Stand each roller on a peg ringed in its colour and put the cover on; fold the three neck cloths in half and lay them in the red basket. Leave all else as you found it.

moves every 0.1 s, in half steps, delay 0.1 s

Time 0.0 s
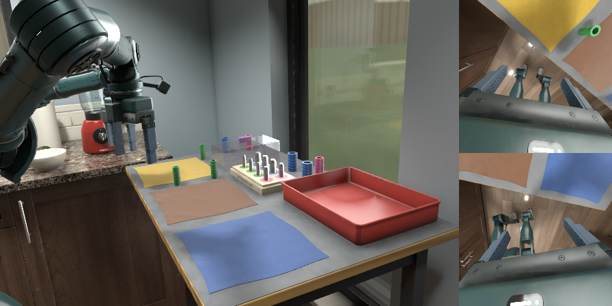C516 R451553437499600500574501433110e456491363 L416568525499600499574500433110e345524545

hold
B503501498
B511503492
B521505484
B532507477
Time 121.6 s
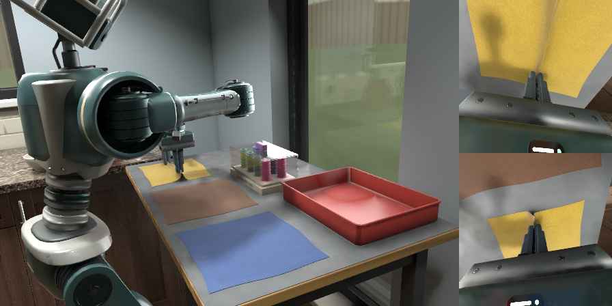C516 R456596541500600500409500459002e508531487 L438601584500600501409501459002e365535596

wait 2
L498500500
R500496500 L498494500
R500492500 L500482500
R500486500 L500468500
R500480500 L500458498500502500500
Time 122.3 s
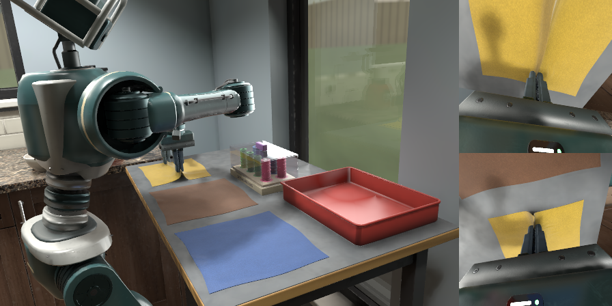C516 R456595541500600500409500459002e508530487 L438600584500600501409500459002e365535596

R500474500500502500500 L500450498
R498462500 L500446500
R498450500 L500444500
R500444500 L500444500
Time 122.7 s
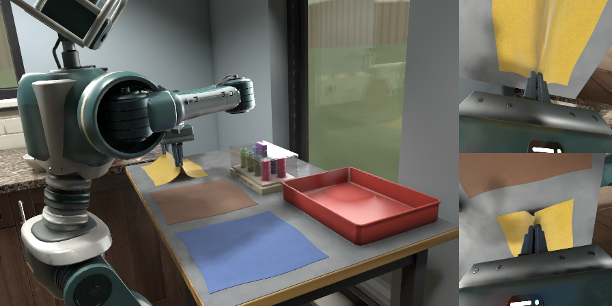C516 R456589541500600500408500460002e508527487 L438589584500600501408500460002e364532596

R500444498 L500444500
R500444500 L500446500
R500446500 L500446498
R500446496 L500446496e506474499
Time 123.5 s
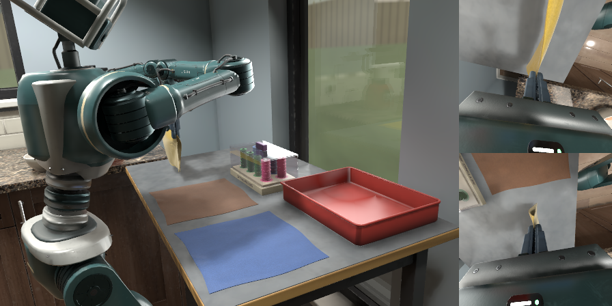C516 R457565539500600501409500458002e509515485 L437565582500600500409500458002e365523596

R511464469500486500500 L492466459500486500500
R509468467500486500500 L490468457500484500500
R509470469500486500500 L490468455498486500500
R511470471500486500500 L492468455498486500500
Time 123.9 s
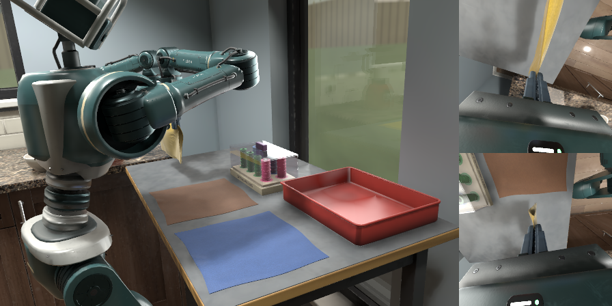C516 R459557533500600500414500449002e512511480 L435557573500600501414501449002e367520596

R509470471500486500500 L492468457500486502500
R509470471498486500500 L492468457500486500500
R509472471498486500500e510476473 L492470457498486500500
R508476475500488500500e508472473 L493476462498488500500
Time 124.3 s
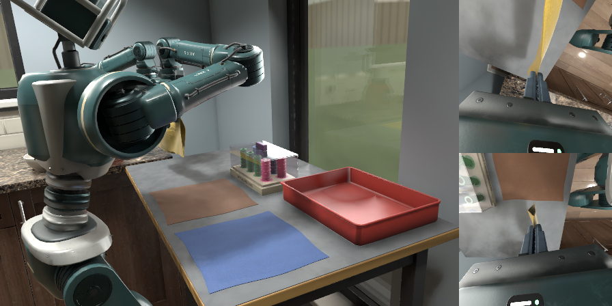C516 R461550526500600500420500440002e515509475 L434550563500600501420501441002e370516596

R506480481500492500500e504474478 L494480472500490500500
R505488488500494500500 L496486482500494500500
R503494494 L497492488500496500500
R500496498500498500500
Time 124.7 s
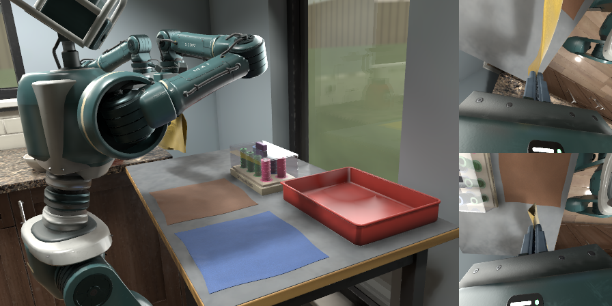C516 R463546522500600500424500435002e516504470 L432545557500600501424500435002e373512596

hold
R500500500
hold
hold
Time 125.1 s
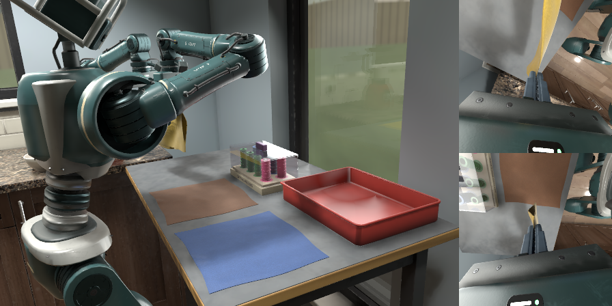C516 R463545521500600500425500434002e516503470 L432545556500600501425500434002e373512596

hold
hold
hold
hold
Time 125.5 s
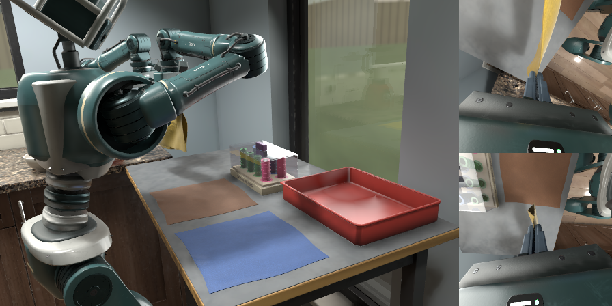C516 R463545521500600500425500434002e516504470 L432545556500600501425500434002e373512596

hold
hold
hold
hold
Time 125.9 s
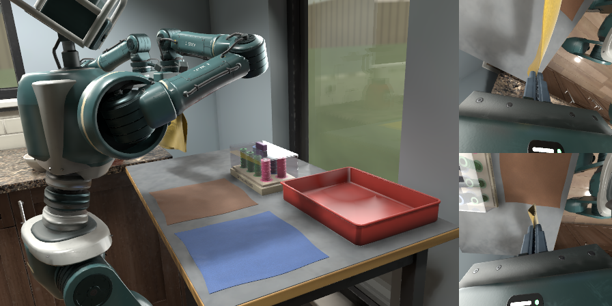C516 R463545521500600500425500434002e516504470 L432545556500600501425500434002e373512596

hold
hold
hold
B500500499
B500496495
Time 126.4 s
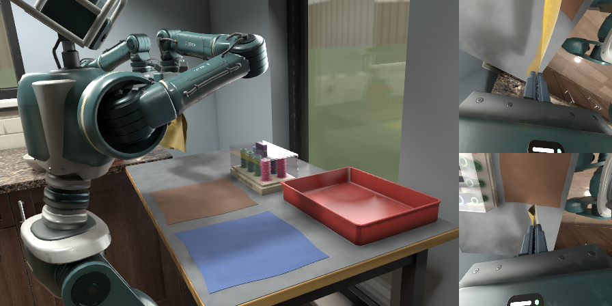C516 R463545521500600500425500434002e516504470 L432545556500600501425500434002e373512596

B500490489
B499484481
B498478474
B497473469
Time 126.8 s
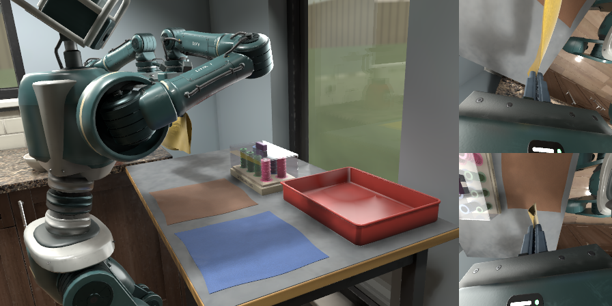C516 R468545515500600500422500437002e518503463 L439545551500600500422500437002e379512594

B497470465
B497468462
B497466460
B497466460
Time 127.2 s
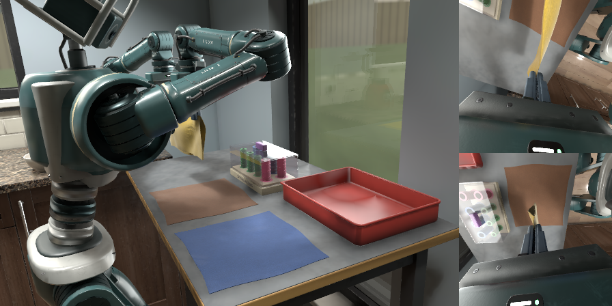C516 R480545497500600500416500446002e524504441 L455545536500600501416500446002e400512585

B497468462
B497471465
B497474470
B498479475
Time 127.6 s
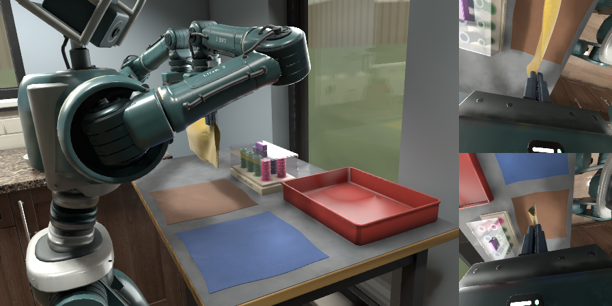C516 R491545476500600500410500456002e529504415 L471545518500600501410500456002e422512573

B499485482
B500492489
hold
hold
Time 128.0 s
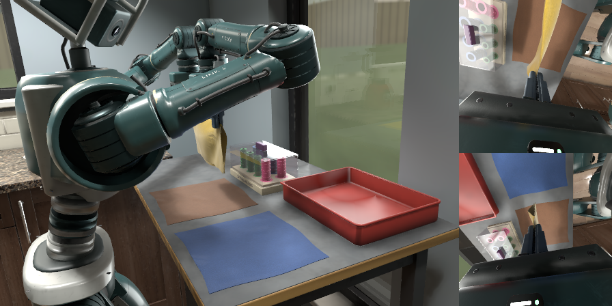C516 R495545467500600500408500460002e529504402 L476545510500600501408500461002e432512566

hold
hold
hold
hold
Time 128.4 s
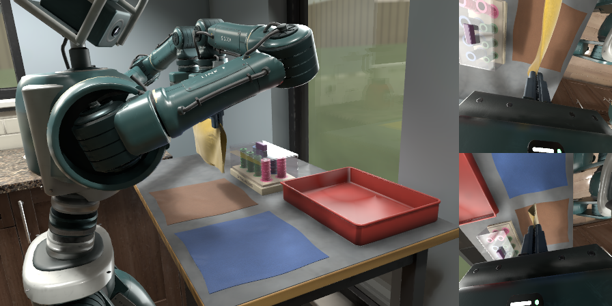C516 R495545468500600500408500460002e529504402 L476545510500600501408500460002e432512566

hold
hold
hold
hold
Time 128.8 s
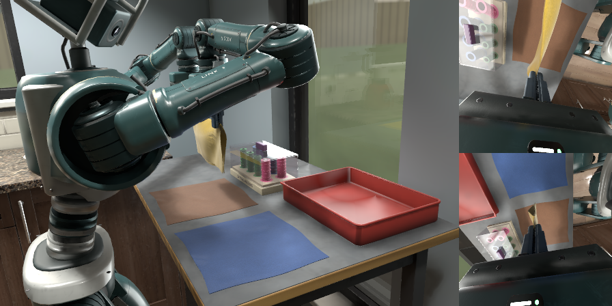C516 R495545468500600500408500460002e529504402 L476545510500600501408500460002e432512566

hold
hold
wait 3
R504500496 L504500496
R511502491 L511500491
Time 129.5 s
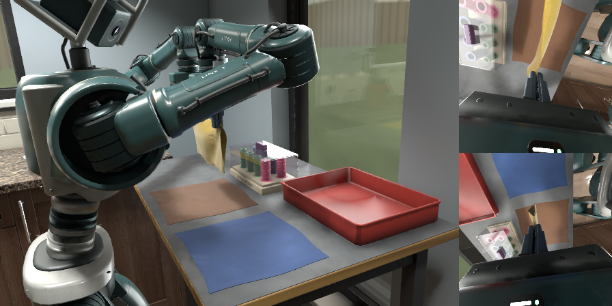C516 R495545468500600500408500460002e529504402 L476545510500600501408500461002e432512566

R521502482500500498500 L521502482500500498500
R532502473 L530504473502500498500
R541504464502500498500 L539504464502500498500
R548504458502500498500 L548504456502500496500
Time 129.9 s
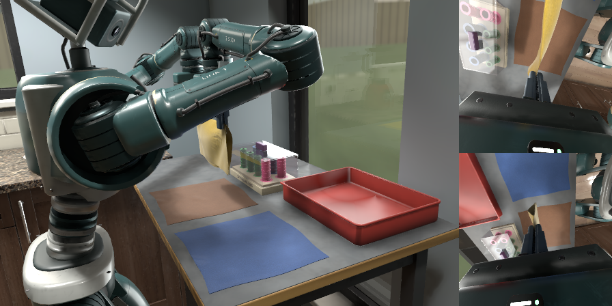C516 R499545464501600500408501460002e531505397 L480546507501600501408501460002e438511564

R552504453502500496500 L552504453
R554504453e500500432 L552504453502500496500
R554504453502500496500e492488430 L552506451
R554504453502500496500e492500434 L552506451501500494500
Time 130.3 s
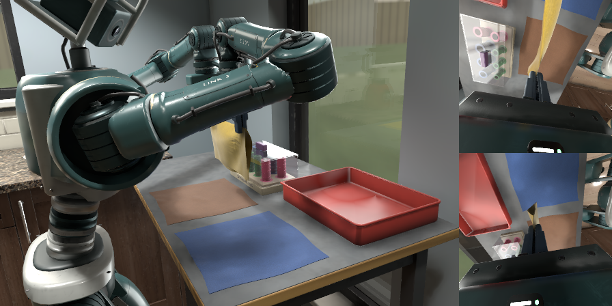C516 R510547454503600502408504460002e532507383 L491546497503600503408504460002e451509557

R554506453502500496500e495514440 L552504453
R554506453500500496500 L554504453502500496500
R556504455500500496500 L556506455502500496500
R559504459502500496500 L557506459501500494500
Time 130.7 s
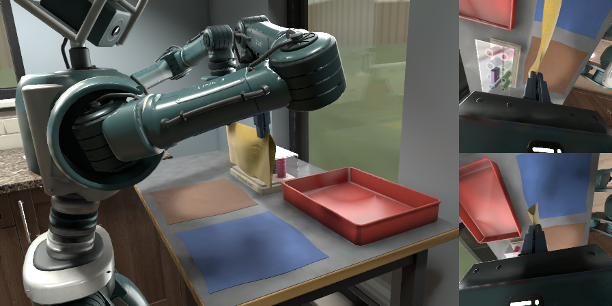C516 R522548444506600503409507460002e530509369 L503548486506600504409507460002e463507547

R563506464503500494500 L561504466501500494500e534492457
R566506470503500492500 L566504472501500492500
R569506480503500492500 L568506478503500492500
R571504488503500492500 L569506486505500490500
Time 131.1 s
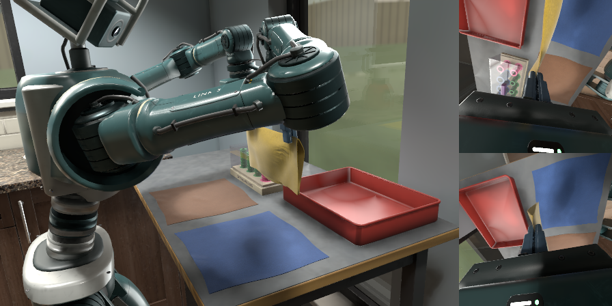C516 R536549436510599505409511460002e528513360 L517549478510599505409511460002e472506538

R572506494503500490500 L572506494505500490500
R572506500503500490500 L572506502503500490500
R573506508505500490500e503500506 L573504510503500490500
R571506514505500490500 L573504514505500488500
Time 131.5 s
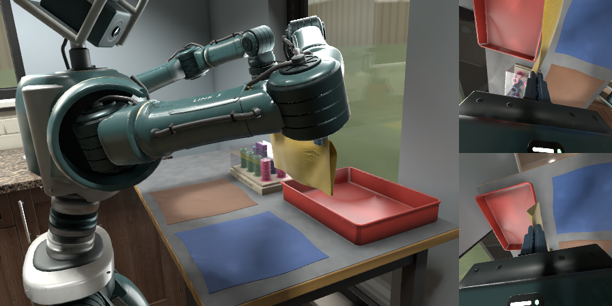C516 R552550434516598507410518460002e528515359 L532550476516598508410518460002e477507529

R572504516505500488500 L572504516505500488500
R572504516505500488500 L570504516505500488500
R572506518505500488500 L572506518505500488500e513500471
R570508518505500488500 L572508516505500488500
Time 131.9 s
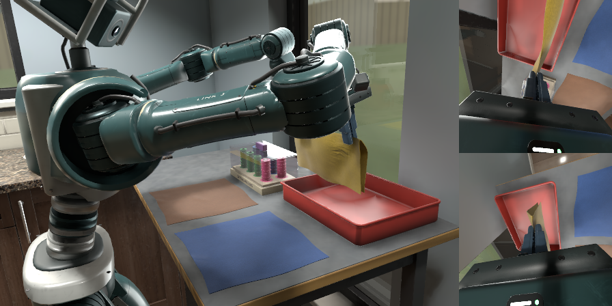C516 R568551437524596511412527461002e530516362 L549551480525596511412527461002e481508523

R570512516505500490500 L570510518505500488500
R568518518505500490500 L566518518505500488500
R564530518505500488500 L564528518505500490500
R558538519505500488500 L558536519505500490500
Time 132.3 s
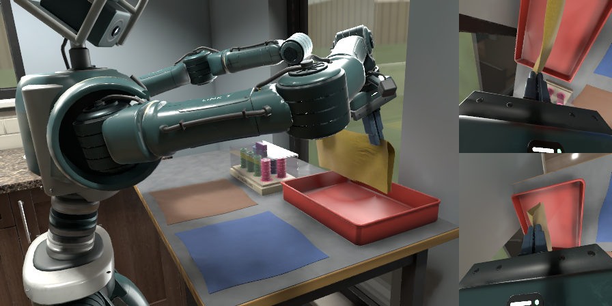C516 R583554441532594514415535461002e532518368 L564554483533593515415536462002e484511516

R548544518505502490500 L550544518505500490500
R540544517505502492500 L540546517505502490500
R533542513503500492500 L531542515503500492500
R525536512503498494500 L527536512503500494500
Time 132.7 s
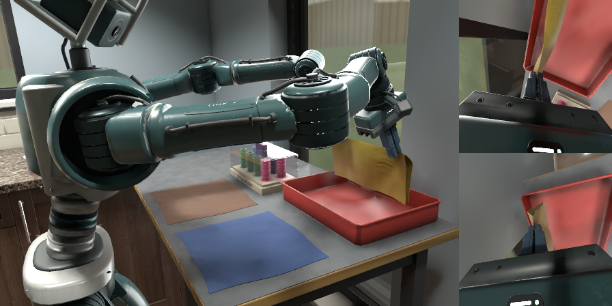C516 R594563445539591517417542463002e533522372 L575563487539590518417543464002e487517511

R519528510504500496500 L521528508
R515522507502500496500 L515522507502500496500
R510514505 L510514505
R506508503 L506508503
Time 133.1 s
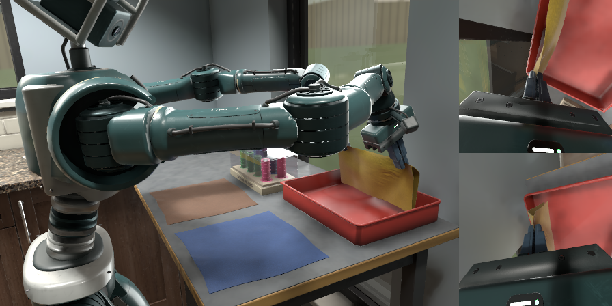C516 R599570447542589519419546464002e534526375 L580570489542588520419547465002e488522509

L502504502
R502502500
R500500500 L500500500
hold
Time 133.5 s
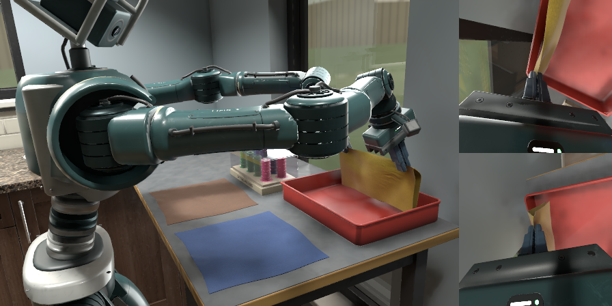C516 R600571448542589519419546464002e534526375 L581571490543588520419547465002e488523508

hold
hold
hold
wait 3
R498504500 L498502500
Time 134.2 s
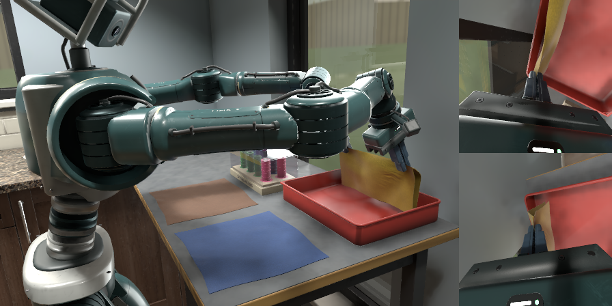C516 R600571448542589519419546464002e534526375 L581571490543588520419547465002e488523508

R496508498 L496506498
R494512497 L494512497
R490516495500500502500 L490518495498500502500
R483520493 L483520493e497498514
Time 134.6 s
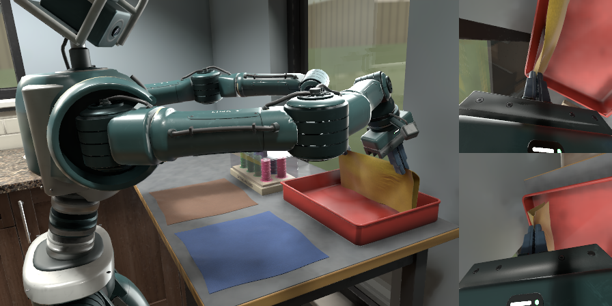C516 R599573447542589519419546464002e534527374 L580573489543588519419547464002e488523509

R481522492498500502500 L481522492498500502500
R479520490498500504500 L479520490498500504500
R477520490498500504500 L477520490498500504500
R477520488 L477520490498500504500
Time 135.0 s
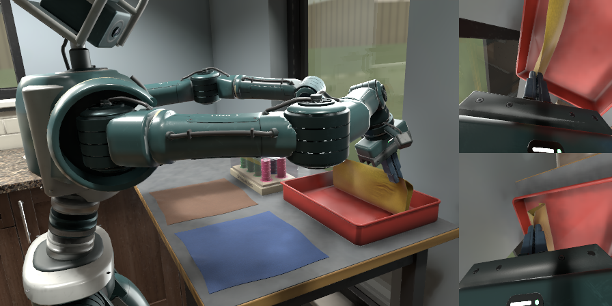C516 R595577445540590518418544463002e533529371 L575578487540590518418544464002e488523512

R477520490498500502500 L477520490
R479520490498500504500 L479520490498500502500
R479520490 L479522490498500502500
R479522492498500502500 L479522492
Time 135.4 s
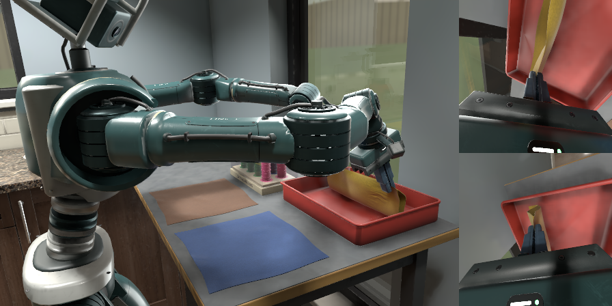C516 R590582443538591517417542463002e532530368 L570582485538591517417542463002e487525515

R479522492498500502500 L479522492500500504500
R479522490 L479522490
R479522490500500502500 L479522490498500502500
R479520492498500504500 L479522492498500502500
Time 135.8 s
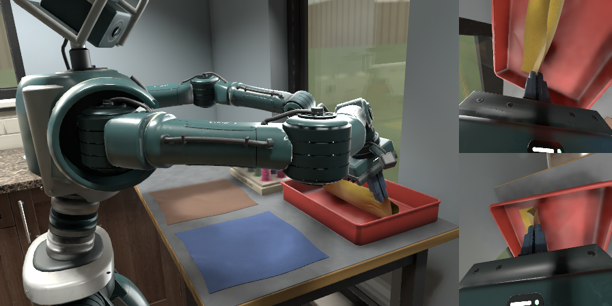C516 R585587441537592517417540462002e532532365 L566587483537592517416540463002e486527517

R479522492 L479522492498500502500
R479522490498500502500 L479520490498500504500
R479520490500500504500 L479520490
R479520490498500504500 L479520490498500502500
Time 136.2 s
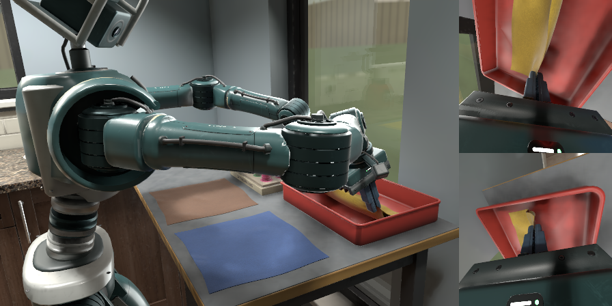C516 R580592439535593516416538462002e531534362 L561591481534593516415538463002e485529519

R479520490 L479522490498500502500
R479520492498500502500 L479520492498500504500e498502504
R481518492 L481516492
R485514493500500502500 L485512493500500502500
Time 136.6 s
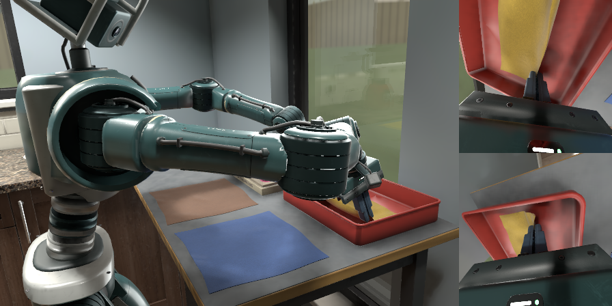C516 R575596437532593515415536462002e530535360 L556596479533593515415536462002e485530521

R488510495 L487512493
R492506497498500502500 L492508497498500502500
R496504496 L496504498
hold
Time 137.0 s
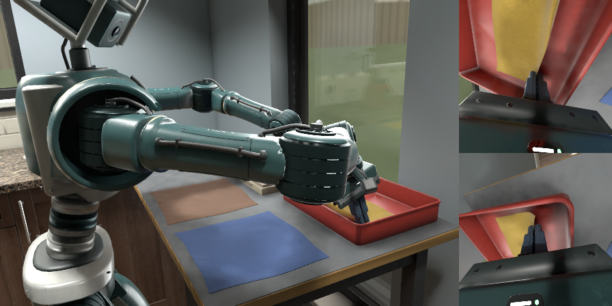C516 R573598436531594514414534461002e529536358 L554598478531594514414534462002e485531521

hold
hold
R500500500500500500526 L500500500500500500526
hold
hold
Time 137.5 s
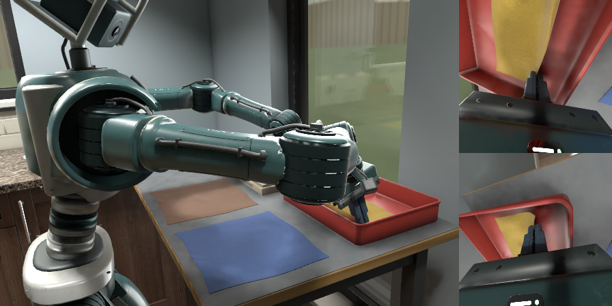C516 R573598436531594514414534461002e529536358 L554598478531594514414534462006e485531521

hold
hold
hold
hold
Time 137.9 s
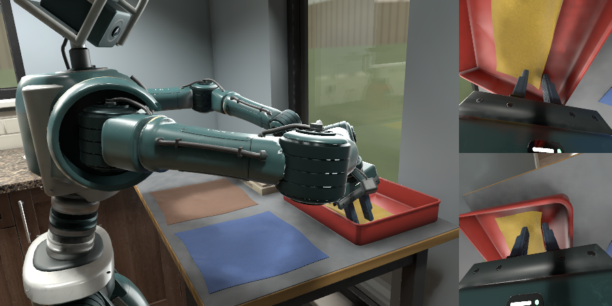C516 R573598435531594514414534461028e529536358 L554598478531594514414534462028e485531521

hold
R498492500 L498490500
R498480500 L498478498
R496458498 L496460498
R494440497 L494442497
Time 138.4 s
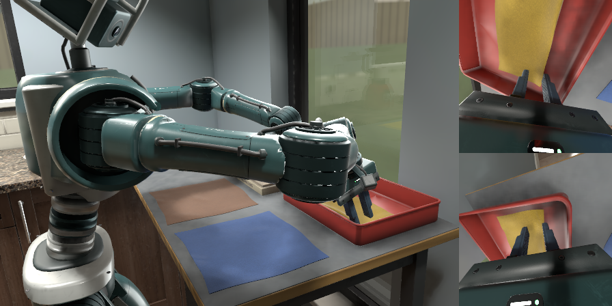C516 R573595435531594514414534461028e529535358 L553595478531594514414534462028e485530522

R490428495 L488428495
R479426490500500504506 L479426488500500502506e494452505
R456446476497500508500 L458448476499500506500
R437474463495500510512 L437474463495500510511
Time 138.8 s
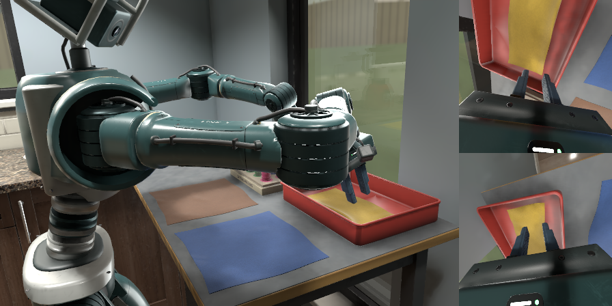C516 R569580434530594514414533461032e528530355 L550580476531594514414534462033e484522523

R426494458495500512500 L426494458493500513500
R424502457493500513505 L426502456493500515506
R422506455493500513500 L424506457495500514500
R422506455493500515506 L424506455495500514506e502498496
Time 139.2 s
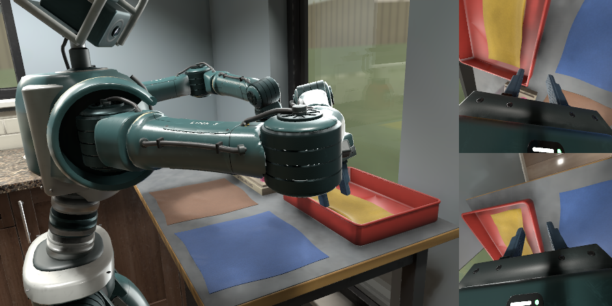C516 R552578424521597509411523460045e524528347 L533578466521597510411523461046e483520525

R422506455493500515500 L424506455493500515500e502498496
R422506455495500514506 L424506457493500515505
R422506455493500515500 L424506457493500515500
R424506455493500515505 L424508455493500513506
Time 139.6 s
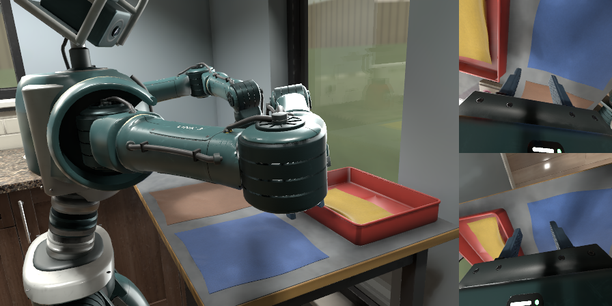C516 R535579414511599505409513459057e517528338 L516579457511599505409512460057e483520524

R426516456493500513500 L426518456495500512500
R432530460495500512500 L432530460495500512500
R449552470497500510500e476504478 L449550470495500510500
R468568483497500506500 L468568483497500506500
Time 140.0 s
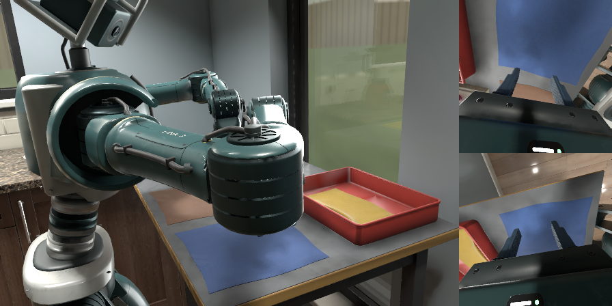C516 R519584405502600501409502459062e510530330 L501584448502600501409503460063e485524520

R487564491e498508500 L487566493e503530494
R498554496500500502503 L498554498
R500538500500500500500 L500536500
R500522500 L500522500
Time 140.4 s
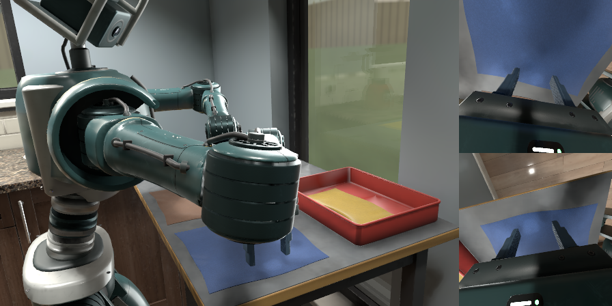C516 R517597403500600500409500459065e508531329 L498598446500600501409500459063e486531519

R502510500
R500502500
hold
hold
hold
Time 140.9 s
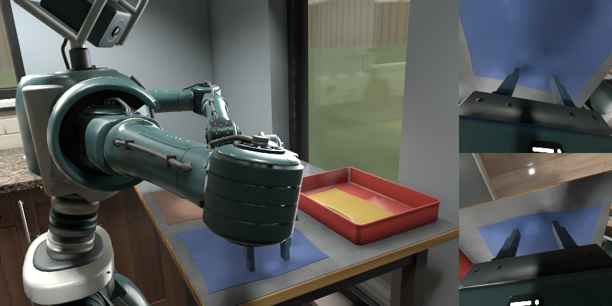C516 R517599403500600500409500459065e509532329 L498599446500600500409501459063e486533519

hold
R500504500 L500504500
R500506500 L500506500
R500508500 L500508500
R500510500 L500508500
R500510500 L500510500
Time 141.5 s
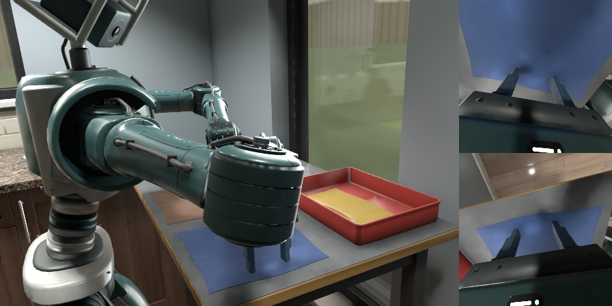C516 R517600403500600500409500459065e509532329 L498600446500600501409501459063e486533519

R502508500 L500510500
R502506500 L500508500
R502508500500500500497
R502508500500500500496 L500510500
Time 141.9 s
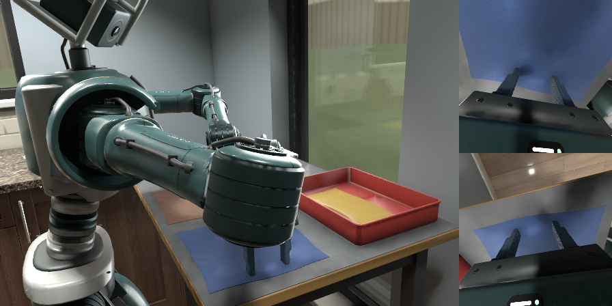C516 R517601403500600500409500459065e509533330 L498601446500600500409500460063e486534519

hold
hold
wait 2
R502508500502500500496 L500508500502500500496
hold
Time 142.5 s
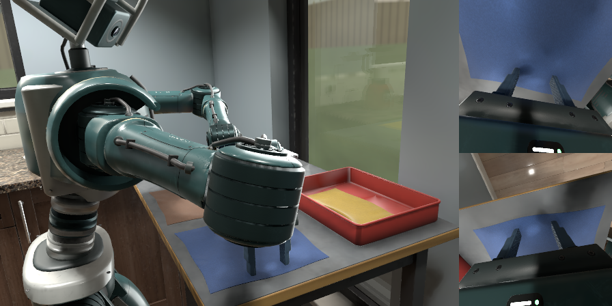C516 R517601403500600500409500459062e509533330 L498601446500600500409500460062e486534519

hold
R502508500
R502508500500500498494 L504508502500500498494
hold
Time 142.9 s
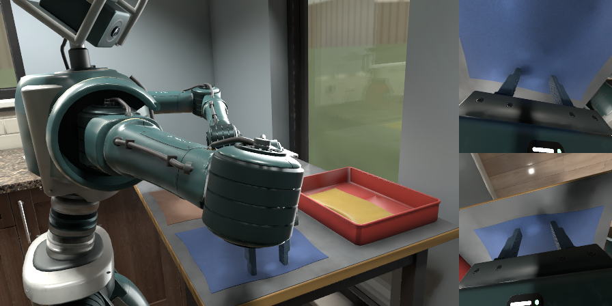C516 R516601403500600500409500459059e509533329 L498601446499600501408499460059e486534518

hold
R502508500500500500497 L504508504502498498500
R502508500502500500493 L504508502502498498493
hold
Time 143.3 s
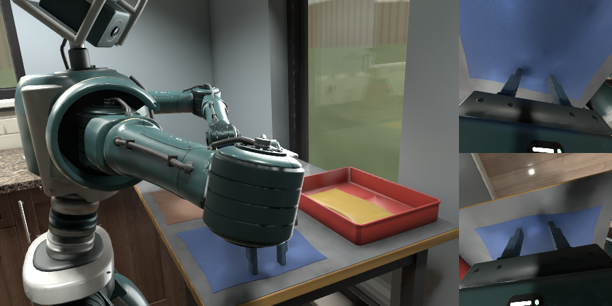C516 R516601403500600500409500459051e509533330 L497601446499600500408499460053e486534519

L506508503
hold
R504508500500500500494 L506508503500500498494
hold
